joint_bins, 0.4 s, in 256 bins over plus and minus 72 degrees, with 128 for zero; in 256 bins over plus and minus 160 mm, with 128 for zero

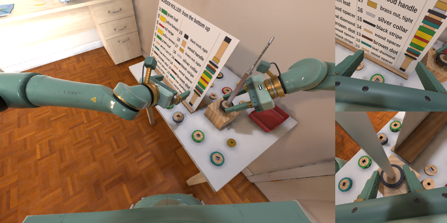R joints -41 111 34 116 -50 41 -87, 479 -237 803, 11 70 -70, 99 -16 0, 48. L joints 96 29 -100 124 31 -66 -83, 538 -38 843, 66 -58 -47, -66 -75 -1, 110. Torso joints 168. Base. Camera 217 -3 1183, 53 -2 -85, -5 -100 0

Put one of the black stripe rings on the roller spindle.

128 128 128 128 128 128 127 145 128 128 128 128 128 128 128 255 128 128 128 128
